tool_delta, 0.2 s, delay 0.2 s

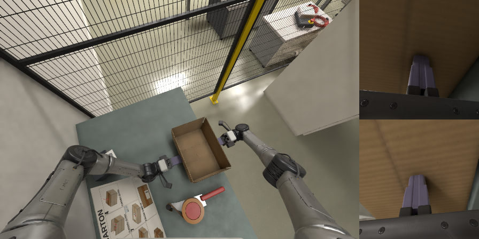R 192 800 170, -92 0 -38, 0 100 0, 0. L -3 801 89, 92 0 39, 0 100 0, 0. Base. Head 0 69. Camera 1740, 0 93 36, 100 0 0

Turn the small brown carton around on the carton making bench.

R500503503500500500500 L500502503500500500501 B500500500
